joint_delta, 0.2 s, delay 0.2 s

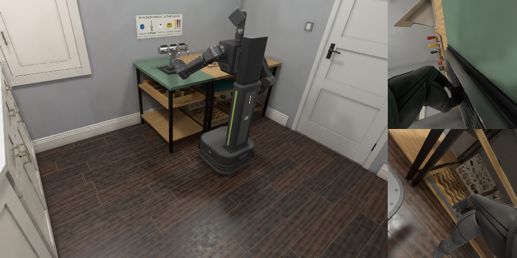R joints -40 13 0 84 0 -12 0, 163 -301 421, -7 -18 -98, 99 13 -10, 81, tips 13 -10 103, 18 89 104, 3 90 105, -11 90 102, -24 88 86. L joints 44 31 -43 74 85 -38 -107, 677 133 795, 81 -11 -57, 10 99 -4, 3, tips 13 -28 104, 13 -50 106, 5 -38 52, -9 -36 47, -18 -35 43. Torso joints 622. Base. Camera -1212 1356 1515, 66 -51 -55, -58 -81 5

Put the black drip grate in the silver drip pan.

Rt500500500i500500500m500500500r500500500l500500500 L501498500497501500497509t500508500i499491499m500501504r500501503l500502502 B500500500
